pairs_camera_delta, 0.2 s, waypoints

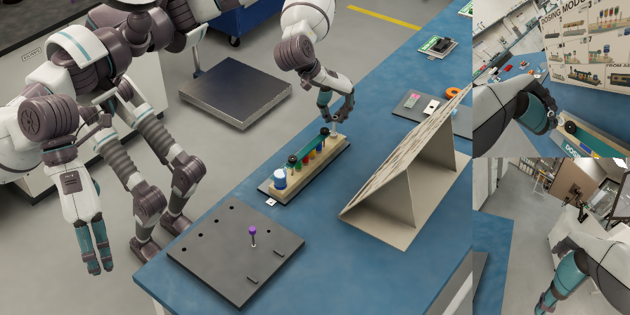R -271 155 1065, 7 72 69, 30 64 -71, 119, tips 21 -14 152, 30 130 154, 6 130 155. L 283 -120 1564, 7 73 68, -97 20 -12, 11, tips 21 -42 153, 33 -73 155, 9 -74 154. Base. Camera 1116, -7 -73 -68

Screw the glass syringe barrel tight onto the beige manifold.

R: position x=+0 y=+0 z=+0 thumb thumb_x=+0 thumb_y=+0 thumb_z=+0 | L: position x=+0 y=+1 z=+1 rotation rx=+0.7 ry=+6.6 rz=+6.8 grip=-11 thumb thumb_x=+1 thumb_y=-11 thumb_z=-3 index index_x=-1 index_y=+5 index_z=-2 middle middle_x=+0 middle_y=+5 middle_z=-2 | base forward=+0 left=+0 turn_left=+0.0
